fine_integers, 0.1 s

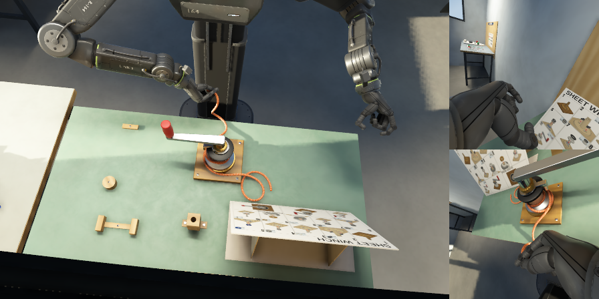R 215 14 933, -51 81 -31, 69 16 -71, 0, tips 12 42 102, 19 36 103, 5 40 104, -8 36 47, -18 35 43. L 414 470 1081, 79 -21 -57, -26 -97 0, 26, tips 13 -13 90, 14 -66 91, 6 -37 62, -9 -34 55, -19 -34 49. Camera 840 64 1819, -41 0 -91, -9 100 4
21506,1377,93273,-15018,-11369,-1193,0,1198,4224,10233,1874,3557,10314,475,4016,10432,-846,3623,4712,-1816,3493,4282,41355,46989,108096,26580,-3548,13901,2576,1280,-1290,9012,1364,-6587,9120,556,-3666,6217,-851,-3354,5538,-1855,-3394,4883

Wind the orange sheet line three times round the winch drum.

22457,4667,93659,-15636,-11689,-536,0,1682,6879,8538,1334,2300,9616,303,2480,9465,-895,3573,4668,-1778,3434,4306,41319,46951,108127,26580,-3546,13903,2610,1282,-1258,9068,1366,-6590,9116,557,-3667,6226,-857,-3392,5472,-1818,-3399,4806
